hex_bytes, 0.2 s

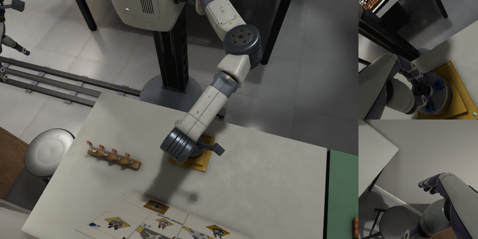R -563 543 520, 0 100 0, -32 0 -95, 96, tips 15 -12 123, 21 106 124, 4 106 125, -13 107 122, -28 104 102. L -5 746 331, -1 100 0, -21 0 -98, 18, tips 15 -29 124, 24 -62 126, 6 -63 125, -10 -43 56, -22 -42 51. Camera 834, -6 87 48, 100 7 0

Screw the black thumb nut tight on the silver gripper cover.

8018008008008008000008008008008008008008008008008008008008008008008018048037EC7F1A4AF8A800800800800800800800800800800800800800800800
